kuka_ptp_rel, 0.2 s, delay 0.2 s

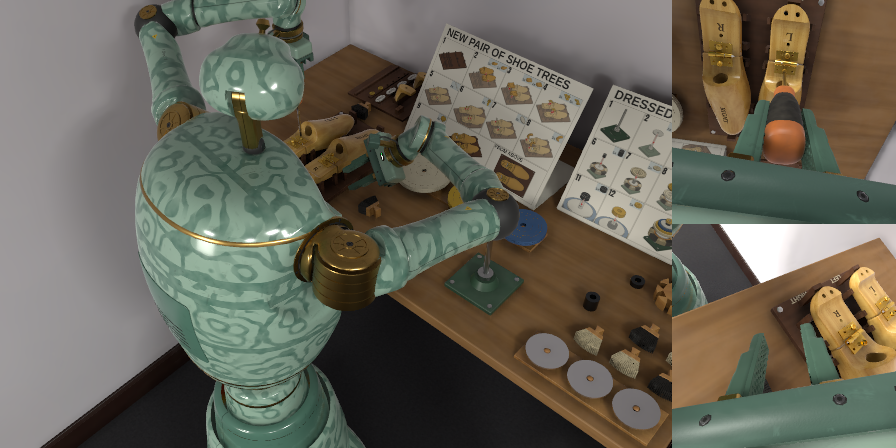R joints 89 12 -93 86 -70 70 -132, 376 116 961, -51 59 -62, 31 80 51, 33. L joints 143 71 -120 115 147 -117 81, 411 360 1084, 0 0 -100, 0 100 0, 29. Torso joints 298. Base. Camera -345 -805 1982, 41 57 -71, 77 -63 -6

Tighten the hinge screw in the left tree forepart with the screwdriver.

R: PTP_REL {A1 0.04, A2 0.04, A3 0.02, A4 0.10, A5 -0.01, A6 -0.03, A7 0.08}
L: PTP_REL {A1 -1.08, A2 0.07, A3 0.41, A4 0.19, A5 -0.90, A6 0.43, A7 7.76}
L: GRIP(18.9)
